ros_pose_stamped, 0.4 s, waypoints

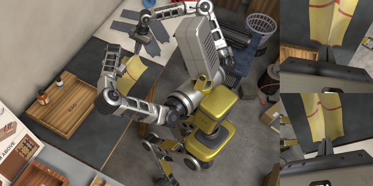R 453 -5 907, -7 29 -96, 97 24 0, 2. L 398 212 905, 1 0 -100, -97 -25 -1, 3. Base. Camera -266 809 2052, 37 -45 -82, -71 -70 6
right_pose: {position: {x: 0.4525, y: -0.0053, z: 0.9068}, orientation: {x: -0.608, y: -0.780, z: -0.092, w: 0.118}}
right_gripper: {position: 0.0024}
left_pose: {position: {x: 0.3977, y: 0.2122, z: 0.9047}, orientation: {x: -0.789, y: 0.614, z: -0.002, w: 0.002}}
left_gripper: {position: 0.0027}
base: {forward: 0.0000, left: 0.0000, turn_left: 0.000}

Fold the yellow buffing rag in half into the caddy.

right_pose: {position: {x: 0.4526, y: -0.0056, z: 0.9823}, orientation: {x: -0.608, y: -0.780, z: -0.091, w: 0.117}}
right_gripper: {position: 0.0020}
left_pose: {position: {x: 0.3974, y: 0.2121, z: 0.9807}, orientation: {x: -0.789, y: 0.615, z: -0.001, w: 0.001}}
left_gripper: {position: 0.0051}
base: {forward: -0.0002, left: 0.0000, turn_left: 0.000}
